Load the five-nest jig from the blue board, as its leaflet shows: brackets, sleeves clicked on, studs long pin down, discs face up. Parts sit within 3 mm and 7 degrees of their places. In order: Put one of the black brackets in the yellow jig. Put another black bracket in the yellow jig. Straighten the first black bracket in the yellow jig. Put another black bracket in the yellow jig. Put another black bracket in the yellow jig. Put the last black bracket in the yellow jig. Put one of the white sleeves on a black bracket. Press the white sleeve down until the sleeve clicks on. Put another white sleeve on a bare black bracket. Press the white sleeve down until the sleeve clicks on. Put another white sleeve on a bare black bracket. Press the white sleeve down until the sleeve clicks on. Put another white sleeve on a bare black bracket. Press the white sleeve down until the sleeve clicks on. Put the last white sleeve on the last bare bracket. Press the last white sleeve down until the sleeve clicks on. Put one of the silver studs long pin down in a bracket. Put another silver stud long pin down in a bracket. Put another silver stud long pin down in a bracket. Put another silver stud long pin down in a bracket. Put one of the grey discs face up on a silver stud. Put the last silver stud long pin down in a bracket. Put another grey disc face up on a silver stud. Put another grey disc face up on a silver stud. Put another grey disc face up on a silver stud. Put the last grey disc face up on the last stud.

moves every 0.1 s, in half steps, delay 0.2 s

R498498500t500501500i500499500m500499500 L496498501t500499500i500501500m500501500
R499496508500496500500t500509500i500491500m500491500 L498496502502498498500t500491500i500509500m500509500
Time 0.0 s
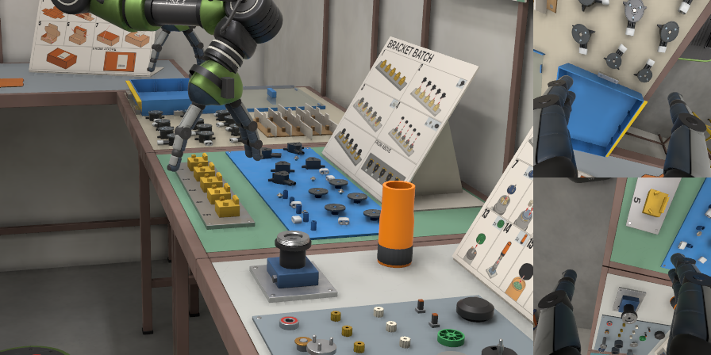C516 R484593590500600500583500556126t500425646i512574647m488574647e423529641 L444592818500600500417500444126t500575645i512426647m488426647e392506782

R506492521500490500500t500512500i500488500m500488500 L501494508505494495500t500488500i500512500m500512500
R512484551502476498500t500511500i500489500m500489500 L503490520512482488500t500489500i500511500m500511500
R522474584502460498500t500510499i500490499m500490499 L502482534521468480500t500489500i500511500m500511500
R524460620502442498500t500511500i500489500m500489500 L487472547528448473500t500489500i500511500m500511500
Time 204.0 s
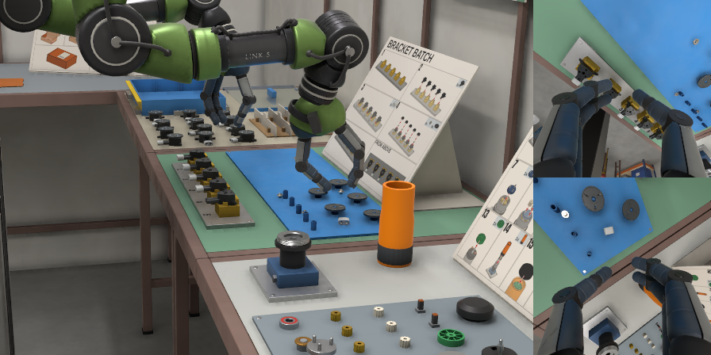C516 R536606599525596508594477475027t500477646i512521646m488522646e459541568 L485595684500600498587499450028t500523645i512478647m488478647e391540659

R507536530492518529500 L453464613502446501500
L441462611502446501500
L430462610502444501500
L422462608502446501500
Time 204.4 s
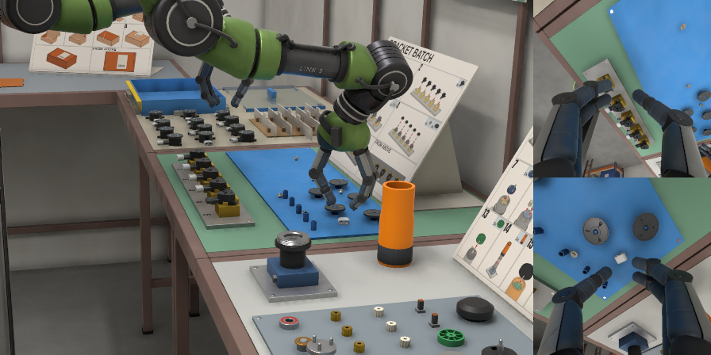C516 R538616608501600500592499460027t500477646i512521646m488522646e475535574 L480590702500600499597499477028t500523645i512478647m488478647e394540654

L421464601502448501500
L426468592502452501500
L438474572502462501500
L455482553502472501500
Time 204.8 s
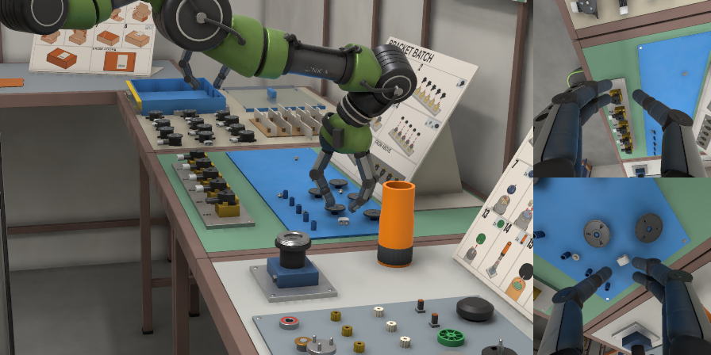C516 R538616609500600500591500459027t500477646i512521646m488522646e476535575 L468584719501600499600499506028t500523645i512478647m488478647e399540651

L471488530
hold
L493496505
hold
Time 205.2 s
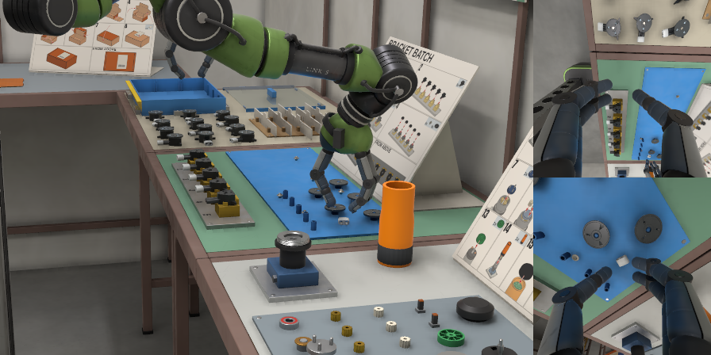C516 R538616609500600500591500459027t500477646i512521646m488522646e476535575 L461581727501600499598499521028t500523645i512478647m488478647e401541650

hold
hold
L498500499500498500500
hold
hold
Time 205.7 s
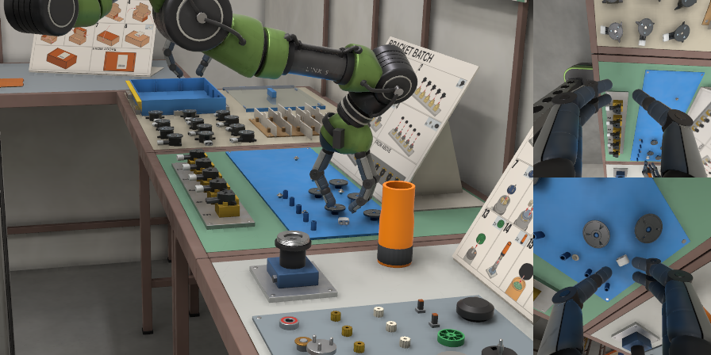C516 R538616609500600500591500459027t500477646i512521646m488522646e476535575 L461581728501600500598500521028t500523645i512478647m488478647e401541650

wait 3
R499506497
R500512496502500501500
R500524496
R499532497
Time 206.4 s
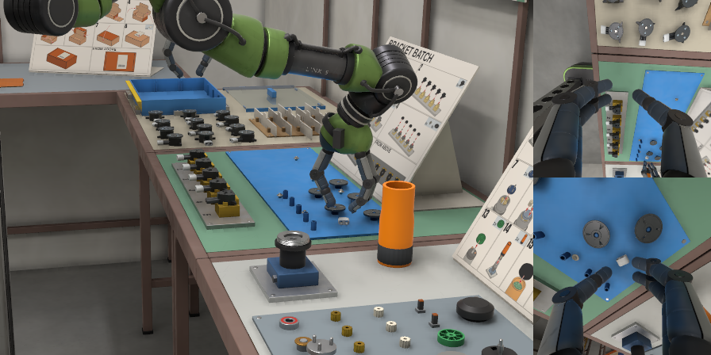C516 R538617609500600500591500459027t500477646i512521646m488522646e476535575 L461581728500600500598500522028t500523645i512478647m488478647e401541650

R499532497 L498498499
R498526499
hold
hold
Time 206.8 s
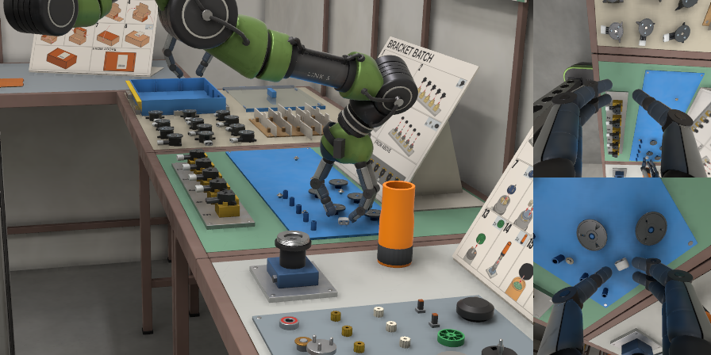C516 R538622608499600500591501459027t500477646i512521646m488522646e479533575 L461581728500600500598500522028t500523645i512478647m488478647e401541650

R498502499
hold
hold
hold
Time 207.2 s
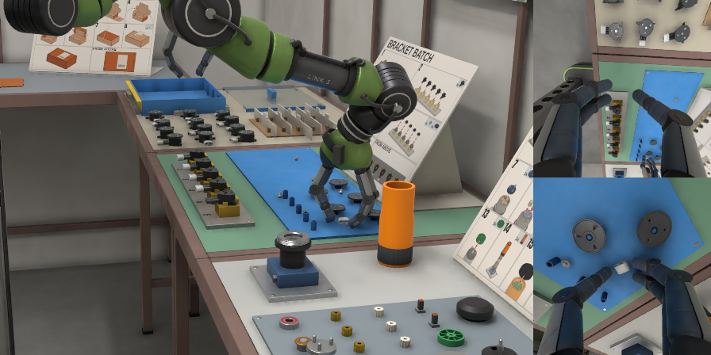C516 R538623608499600500591501459027t500477646i512521646m488522646e479533575 L461581728501600500598500522028t500523645i512478647m488478647e401541650

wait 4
Rt500509500i500492500m500492500
Rt500502499i500499500m500499500
Rt500506498i500496499m500496499
Rt500508497i500494498m500494498
Rt500509497i500493498m500493498
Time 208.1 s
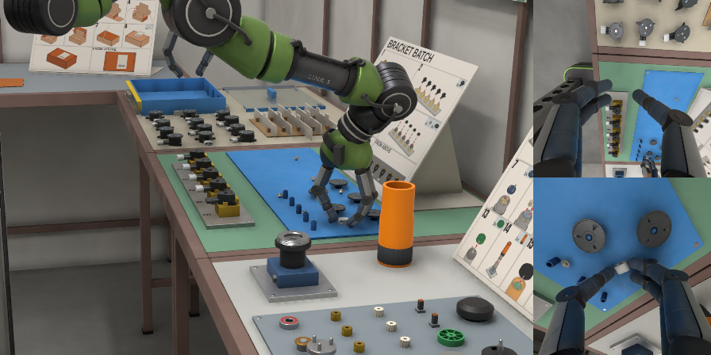C516 R538623608499600500591501459019t500481645i512518646m488518646e479533575 L461581728500600500598500522028t500523645i512478647m488478647e401541650

hold
Rt500504499i500494498
Ri500493498
hold
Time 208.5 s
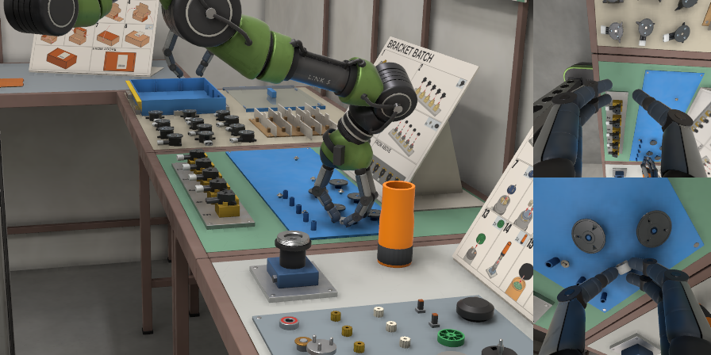C516 R538623608499600500591501459011t500486643i512517646m488512644e479533575 L461581728500600500598500522028t500523645i512478647m488478647e401541650

hold
R500488500t500504499m500499500
R496474500500502500500
R484448501500510500500
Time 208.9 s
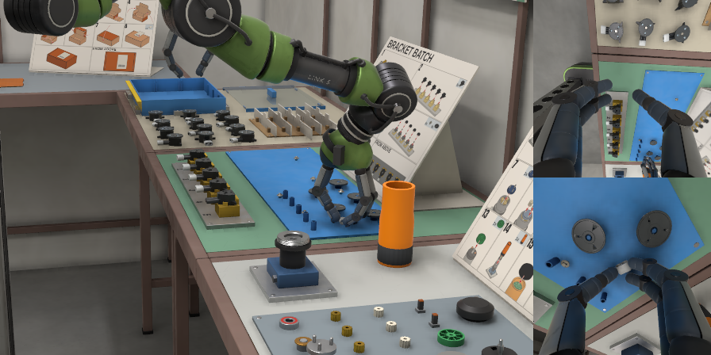C516 R538623608500600500591501459011t500486644i512517646m488511644e479533575 L461581728500600500598500522028t500523645i512478647m488478647e401541650

R462430503498522499500
R432426505498538499500
R401436510496554498500
R372458513496572498500
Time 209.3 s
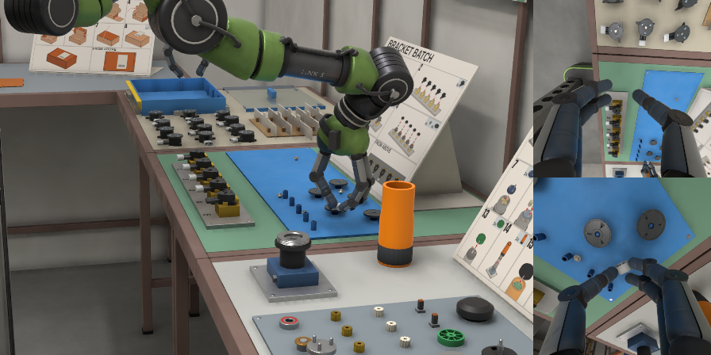C516 R534614609500600500587500450010t500486644i512517646m488511644e470537573 L461581728500600500598500522028t500523645i512478647m488478647e401541650

R354476517497584496500
R342490518497590496500
R337496519499592497500
R337498519500592496500
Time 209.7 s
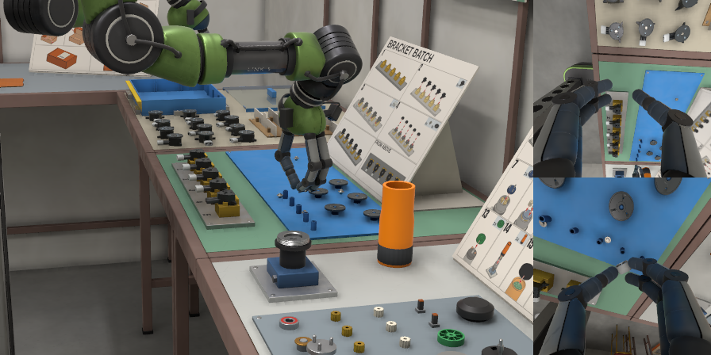C516 R513609611502600497559497420010t500486644i512517646m488511644e445543564 L461581728500600500598500522028t500523645i512478647m488478647e401541650

R340498519500592496500
R353504514501584494500
R372512513501574494500
R403530509503556495500
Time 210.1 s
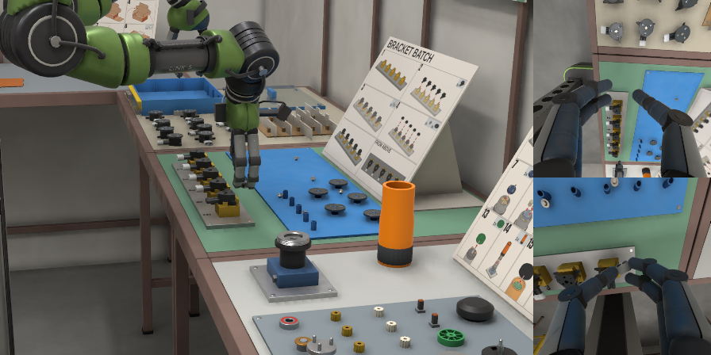C516 R488609614502600494513494401010t500486644i512517646m488511644e422540548 L461581728500600500598500522028t500523645i512478647m488478647e401541651

R433544508504538497500
R461546505503522499500
R480540503
R493524501
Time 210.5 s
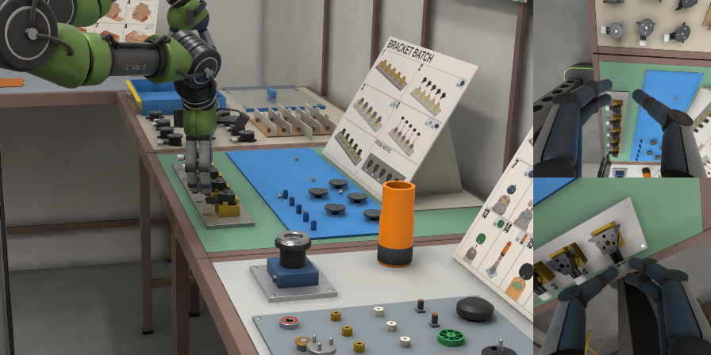C516 R475614616502600494488494401010t500486644i512517646m488511644e420537537 L461581728501600500598500522028t500523645i512478647m488478647e401541651

hold
R498504499
Ri500492498
hold
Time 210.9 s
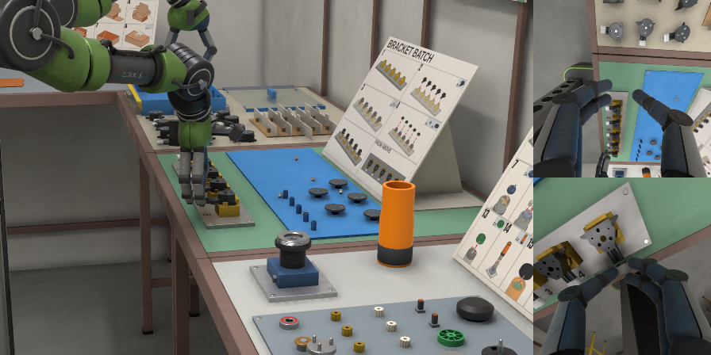C516 R475618616502600494486494401010t500486644i512517646m488511644e420537536 L461581728501600500598500522028t500523645i512478647m488478647e401541651

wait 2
R500498500
R501498503502500501500
R503498504
R504498502
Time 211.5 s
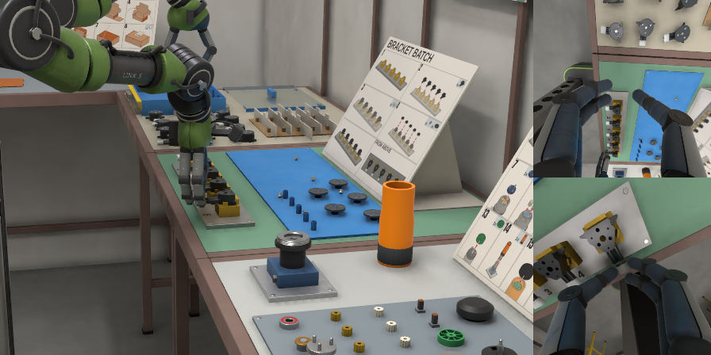C516 R475618616502600494486495401010t500486644i512516646m488511644e420537536 L461581728501600500598500522028t500523645i512478647m488478647e401541651

R506498501
R511498501
R512500502
R514500503
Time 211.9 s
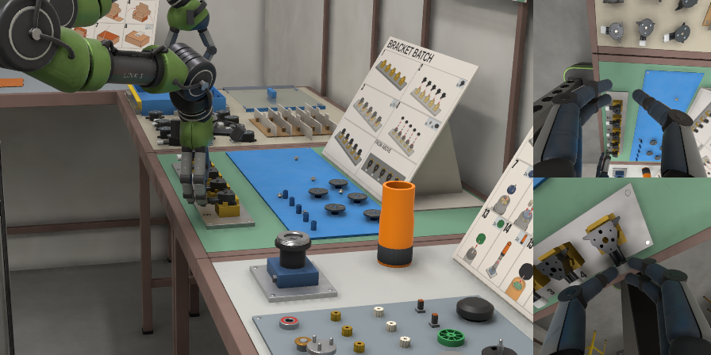C516 R476617616502600495486495401010t500486644i512516646m488511644e420537537 L461581728501600500598500522028t500523645i512478647m488478647e401541651

R512500502
hold
hold
hold
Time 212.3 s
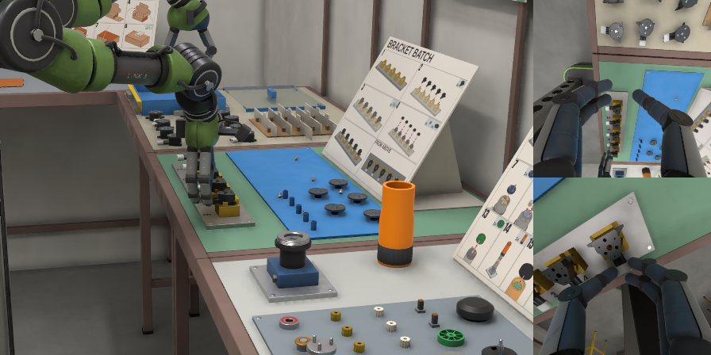C516 R478617617501600495486495401010t500486644i512516646m488511644e420538539 L461581728501600500598500522028t500523645i512478647m488478647e401541651

Rm500499500
R502498501t500502500i500497499
R501498498t500499500i500501500m500501500
R501500498t500498500i500502500m500503500
R499500497t500497500i500503500m500504500
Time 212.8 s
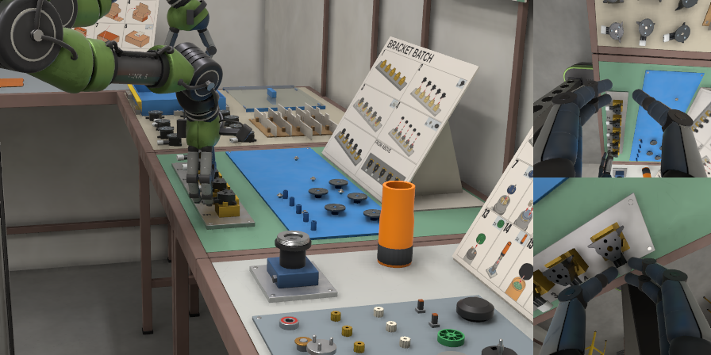C516 R478617617502600495486495401011t500486644i512517647m488510644e421538539 L461581728501600500598500522028t500523645i512478647m488478647e401541651

R496500498500498500500t500496500i500504500m500505500
R491500495502492501500t500496500i500503500m500505501
R485500494502486501500t500496501m500506502
R477502493504476502500t500497501m500506502
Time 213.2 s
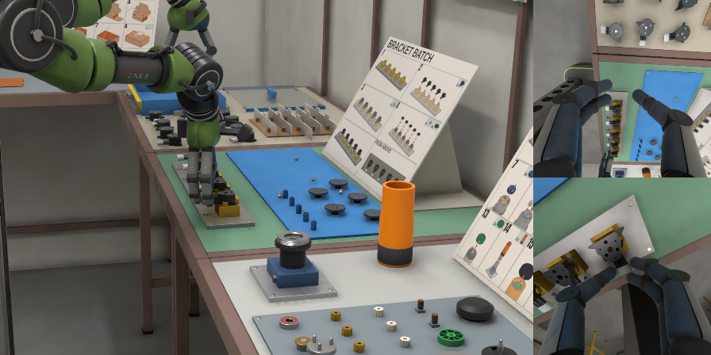C516 R478617617502600495486495401018t500482644i512521647m488514644e420538539 L461581728501600500598500522028t500523645i512478647m488478647e401541651

R469504491504468502500t500497501
R466506496504462502500
R466504505505460503500m500502500
R469502520505458503500
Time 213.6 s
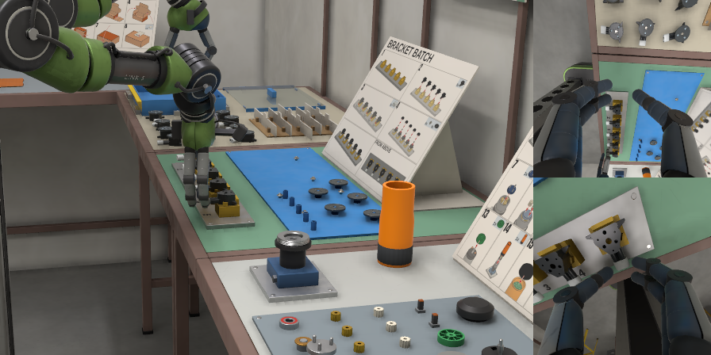C516 R474618616501600497499497400026t500478645i512522647m488520646e419537538 L461581728501600500598500522028t500523645i512478647m488478647e401541651

R475500530505462503500
R486498527504472502500
hold
hold
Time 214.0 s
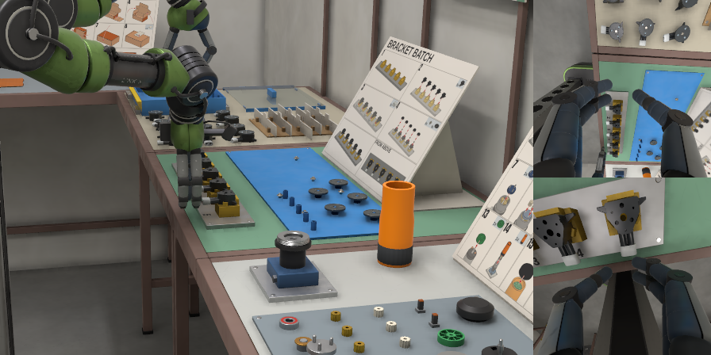C516 R470618619501600500521499402027t500477645i512522647m488522646e421538538 L461581728501600500598500522028t500523645i512478647m488478647e401541651

hold
hold
R500500500499500502500
R504500500
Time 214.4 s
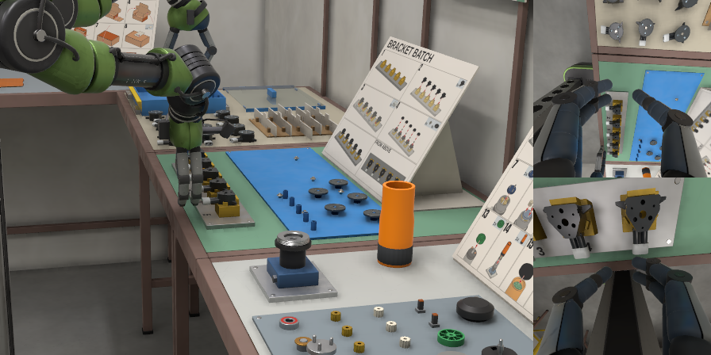C516 R469618620500600500526500403027t500477645i512522647m488522646e421538539 L461581728501600500598500522028t500523645i512478647m488478647e401541651

R514500503502500496500
R522500505503500490500
R524502506504500484500
R524500506504500484500
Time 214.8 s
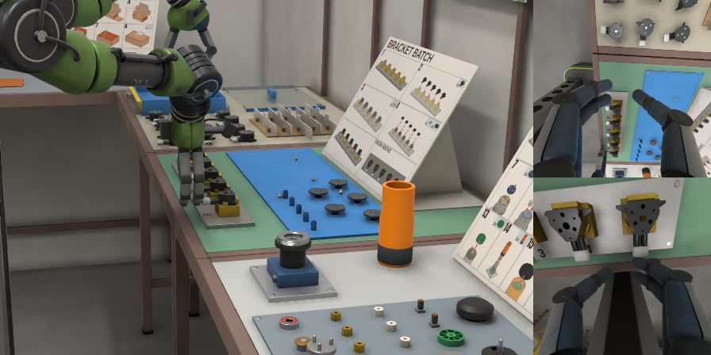C516 R471618620501600501526500403027t500477645i512522647m488522646e421538540 L461581728501600500598500522028t500523645i512478647m488478647e401541651

R524500506505500487500
R517498506i500503501
R497498501500498504500
R477496497497498514500i500505501
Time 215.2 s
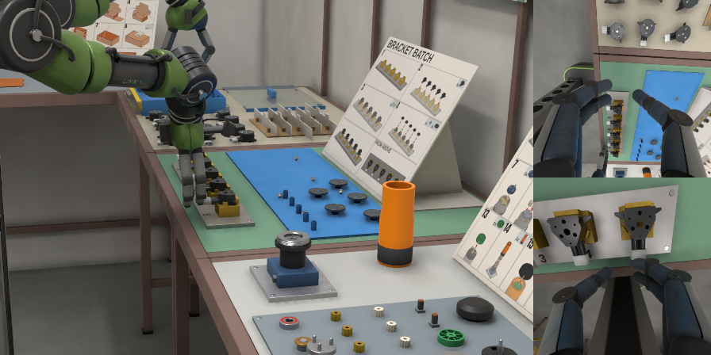C516 R472618620507600502524500403026t500477645i512519646m488522646e421538538 L460581728501600500598499522028t500523645i512478647m488478647e401541651

R473498495495498518500i500505501
hold
Ri500500501
Ri500498500
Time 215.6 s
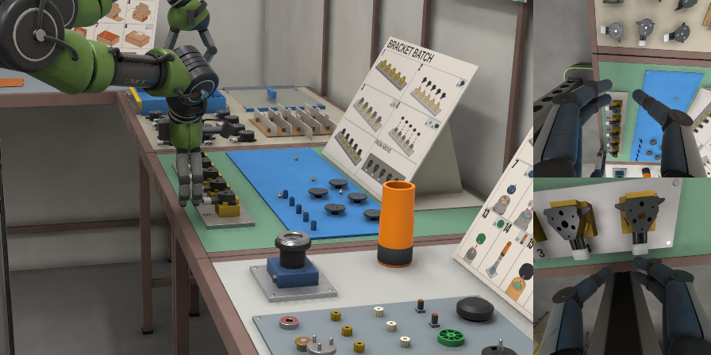C516 R469618620500600500525500403028t500477645i512524647m488522646e421538538 L461581728500600500598500522028t500523645i512478647m488478647e401541651

hold
R498498499
hold
R500490500
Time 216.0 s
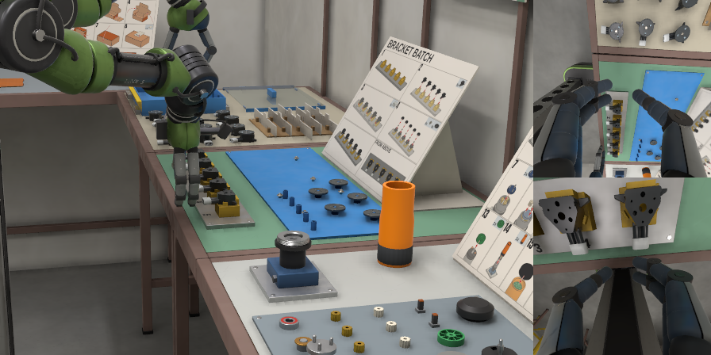C516 R468618619499600500525500403027t500477645i512522647m488522646e421538538 L460581728501600500598499522028t500523645i512478647m488478647e401541651

R498480499
R498462499
R498452499
R498452499
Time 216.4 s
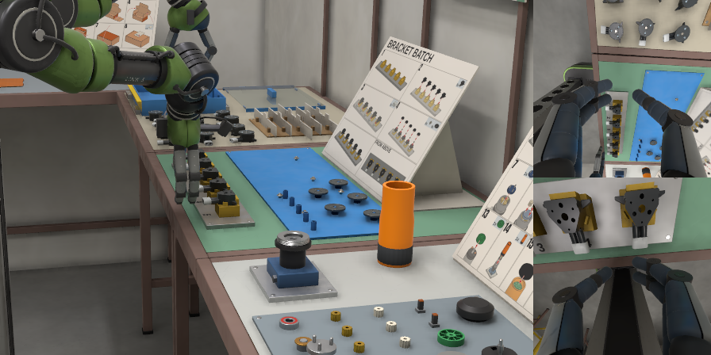C516 R468615620499600500525500403027t500477645i512522647m488522646e420538538 L461581728500600500598500522028t500523645i512478647m488478647e401541651

R498462499
hold
R500488500
hold
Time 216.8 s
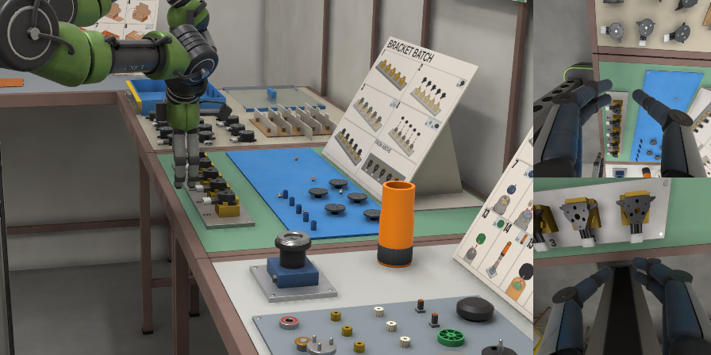C516 R468609620499600500525500403027t500477645i512522647m488522646e420537537 L461581728501600500598500522028t500523645i512478647m488478647e401541651

hold
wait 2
Rt500497501i500502501m500503501
Rt500484504i500515503m500515504
Rt500468504i500529503m500529504
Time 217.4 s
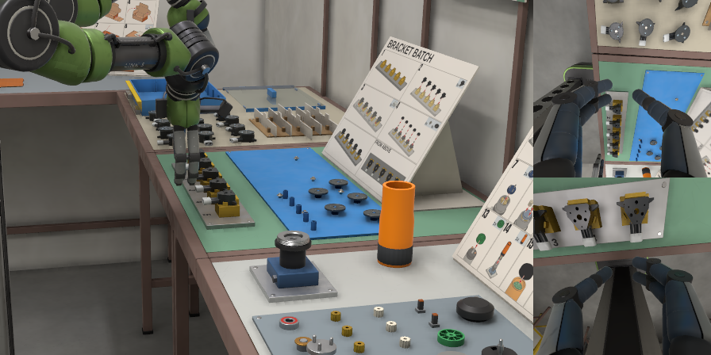C516 R468608620499600500525500403028t500477646i512522647m488522646e420537537 L461581728501600500598500522028t500523645i512478647m488478647e401541651

Rt500459500i500543500m500543500
Rt500464497i500538497m500538497
Rt500477496i500525496
Rt500489497
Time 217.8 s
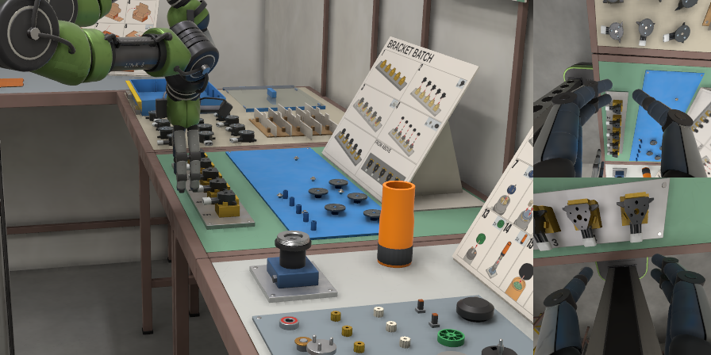C516 R468608620499600500525500403110t500436649i512563650m488563650e420537537 L461581728501600500598500522028t500523645i512478647m488478647e401541651

hold
Rm500501499
R501500498t500508499i500492499m500492499
R504498500500498500500t500512500i500488500m500489500
R513496505500494500500t500511499i500489499m500489499
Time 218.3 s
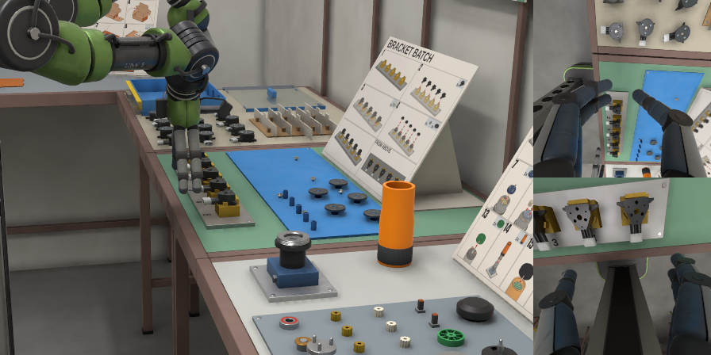C516 R468608620499600500525500403126t500425646i512574647m488573647e420537537 L461581728501600500598500522028t500523645i512478647m488478647e401541651

R521494511500488500500t500511500i500489500m500490500
R533494515500484500500t500512500i500489500m500489500
R540492518500480500500t500512500i500488500m500489500
R545490521500478500500t500511500i500489500m500489500
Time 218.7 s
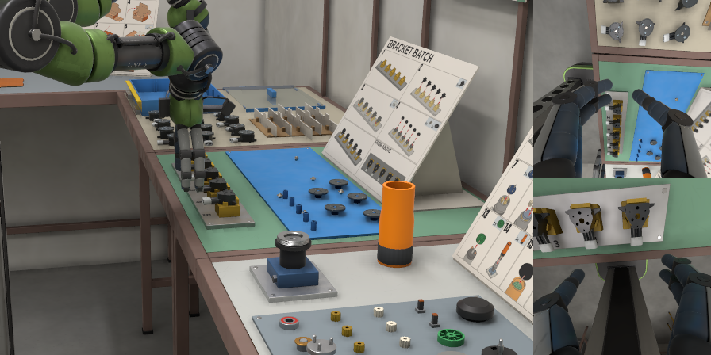C516 R470608620499600500529500404100t500441646i512558647m488558647e421538540 L461581728501600500598500522028t500523645i512478647m488478647e401541651

R550490521500478500500t500512496i500489496m500489497
R550490521500476500500t500512491i500488491m500489492
R550490521500476500500t500513484i500487485m500488486
R549488523500476500500t500511488i500488488m500488487
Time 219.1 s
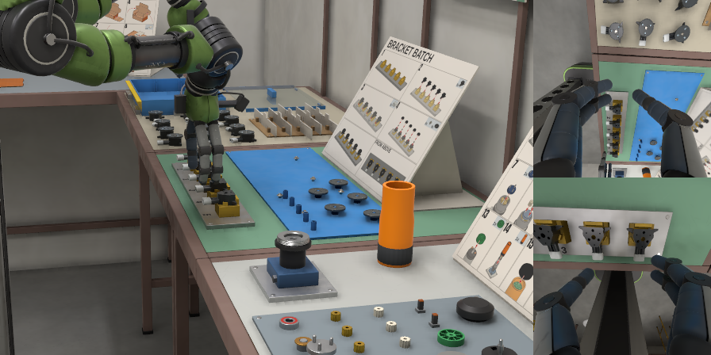C516 R478607624499600500540500408070t500456644i512543645m488544645e426541548 L461581728501600500598500522028t500523645i512478647m488478647e401541651

R550488521500476500500t500511493i500489493m500489492
R550488521500476500500t500511497i500490497m500489496
R550490521500476500500t500511499i500489499m500491499
R550490521500476500500t500503499i500499499m500498499
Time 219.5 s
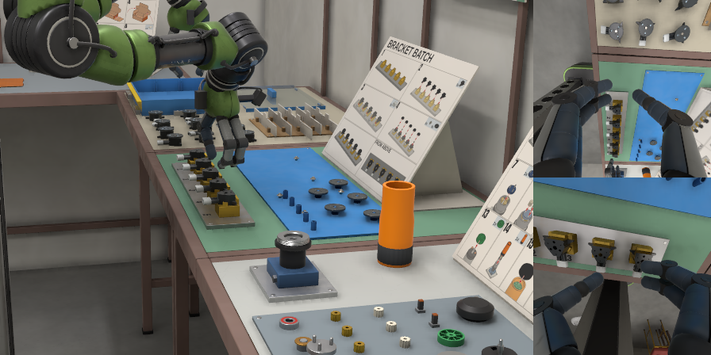C516 R486605627499600500552500415040t500471630i512528631m488529631e433542555 L461581728501600500598500522028t500523645i512478647m488478647e401541651

R549490523500476500500t500506497i500496498m500495498
R549488523500476500500t500503500i500497500m500497500
R548488520500478500500t500504501i500496501m500496501
R548488520501478498500t500502502i500496501m500496501
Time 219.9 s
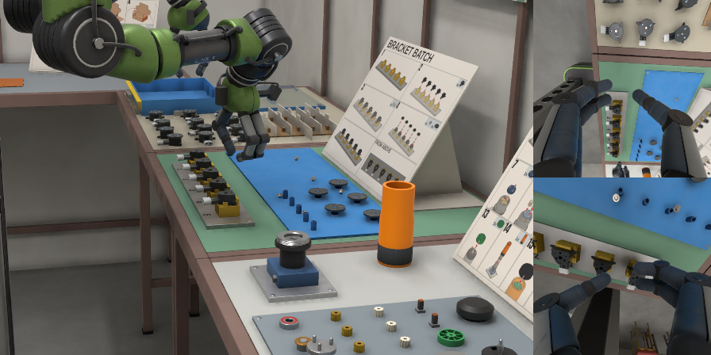C516 R494604631499600500563500422025t500479628i512522630m488522630e441543563 L461581728501600500598500522028t500523645i512478647m488478647e401541651

R548488520501476498500t500503499i500498499m500497499
R550488521500476500500t500511494i500492496m500492496
R550488521500476500500t500503498i500498499m500498499
R550490521500476500500t500505498i500495499m500495499
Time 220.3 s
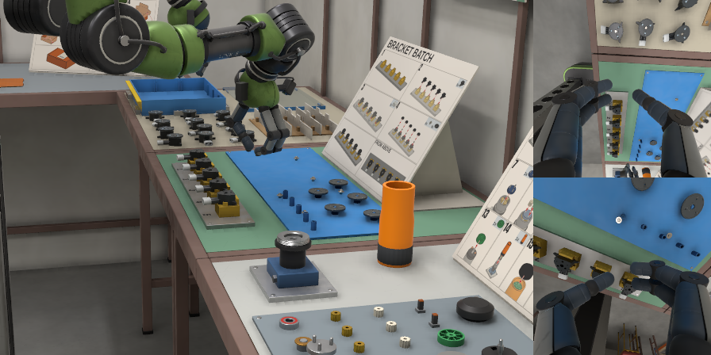C516 R502602634500600500572500431017t500483629i512517630m488518630e449542569 L461581728500600500598500522028t500523645i512478647m488478647e401541651

R547490522500476500500t500494503i500503502m500502502
R547488522500476500500t500495503
R547488522500476500500
R550488521500476500500i500501501
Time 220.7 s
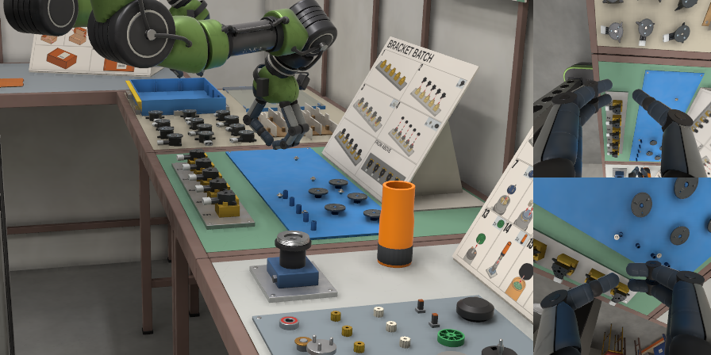C516 R510601638499600500581501441012t500486627i512514629m488514629e457540576 L461581728500600500598500522028t500523645i512478647m488478647e401541650

R550488521500476500500
R550488521500476500500
R548488520501476498500
R548488520501476498500
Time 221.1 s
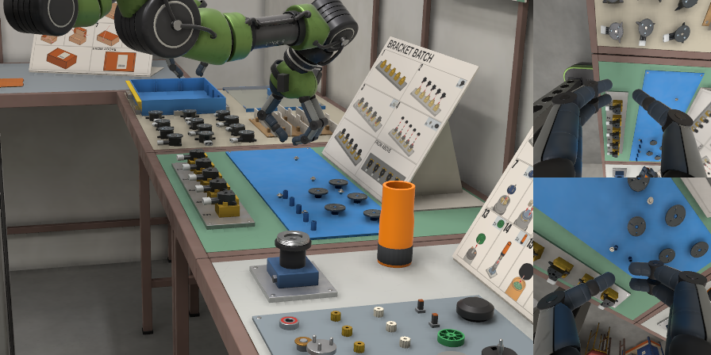C516 R518599642499600500588501452016t500483629i512517631m488516630e466537582 L461581728501600500598500522028t500523645i512478647m488478647e401541650

R548488520500478500500
R548488520500478500500
R548488520501476498500
R548488520502476496500
